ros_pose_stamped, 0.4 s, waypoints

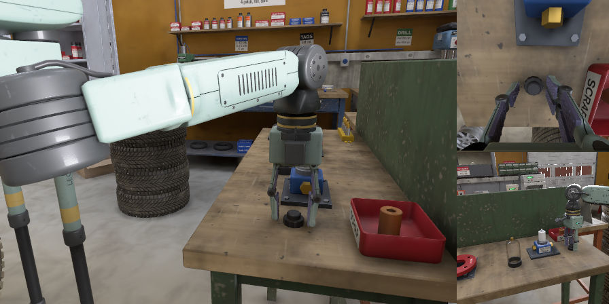R 692 166 906, 0 0 -100, 97 24 0, 50. Camera 826 -339 1157, -44 86 -27, 89 45 -2
pose: {position: {x: 0.6925, y: 0.1662, z: 0.9057}, orientation: {x: 0.616, y: 0.788, z: -0.001, w: 0.001}}
gripper: {position: 0.0500}

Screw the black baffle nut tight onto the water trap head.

pose: {position: {x: 0.6927, y: 0.1663, z: 0.8993}, orientation: {x: 0.602, y: 0.798, z: 0.000, w: 0.001}}
